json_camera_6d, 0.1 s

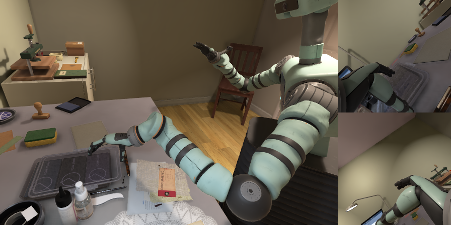R 168 -287 831, -21 33 -92, -85 -53 1, 81, tips 13 -10 103, 18 89 104, 3 90 105. L -202 140 592, -46 79 40, 88 36 31, 81, tips 13 11 103, 18 -87 105, 3 -89 105. Camera 480, 8 -87 -49
{"right": {"position": [0.168, -0.287, 0.831], "rotation": [0.489, -0.779, -0.394, -0.846, -0.534, 0.006], "gripper": 0.081, "thumb": [0.013, -0.010, 0.103], "index": [0.018, 0.089, 0.104], "middle": [0.003, 0.090, 0.105]}, "left": {"position": [-0.202, 0.140, 0.592], "rotation": [-0.104, -0.497, 0.861, 0.880, 0.358, 0.313], "gripper": 0.081, "thumb": [0.013, 0.011, 0.103], "index": [0.018, -0.087, 0.105], "middle": [0.003, -0.089, 0.105]}}

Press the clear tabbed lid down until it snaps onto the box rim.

{"right": {"position": [0.168, -0.287, 0.831], "rotation": [0.490, -0.779, -0.392, -0.845, -0.534, 0.006], "gripper": 0.081, "thumb": [0.013, -0.010, 0.103], "index": [0.018, 0.089, 0.104], "middle": [0.003, 0.090, 0.105]}, "left": {"position": [-0.211, 0.142, 0.587], "rotation": [-0.103, -0.498, 0.861, 0.879, 0.359, 0.313], "gripper": 0.081, "thumb": [0.013, 0.011, 0.104], "index": [0.018, -0.088, 0.105], "middle": [0.003, -0.090, 0.105]}}
